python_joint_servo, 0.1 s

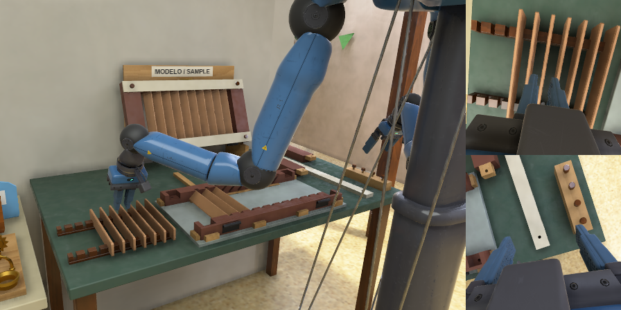R joints 38 -7 128 19 -95 -32, 420 -389 181, 52 0 -85, 0 -100 0, 94. L joints 51 11 94 10 -86 -44, 420 568 90, 33 12 -94, 12 -99 -8, 19. Torso joints 776. Base. Camera -603 728 558, 86 -42 -30, -43 -90 5
right.servo_j([0.662, -0.128, 2.230, 0.329, -1.650, -0.563])
right.gripper.move(0.094)
left.servo_j([0.885, 0.185, 1.632, 0.180, -1.506, -0.761])
left.gripper.move(0.019)
torso.move(0.776)
base.move(0.000, 0.000, 0.000)

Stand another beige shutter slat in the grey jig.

right.servo_j([0.663, -0.128, 2.229, 0.329, -1.650, -0.564])
left.servo_j([0.961, 0.283, 1.510, 0.239, -1.537, -0.821])
